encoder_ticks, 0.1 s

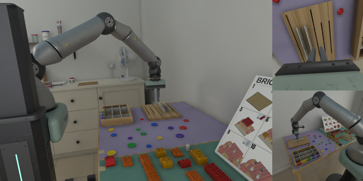R joints 64 57 -1 73 1 49 -55, 309 -580 76, 0 0 -100, 18 98 0, 15. Torso joints 539. Base. Camera -727 -252 369, 96 -19 -21, -21 -98 -6
2780,2697,2033,2882,2064,2611,1418,15,539,0,0,2048

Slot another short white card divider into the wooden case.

2803,2732,2048,2817,2047,2641,1351,15,539,0,0,2048
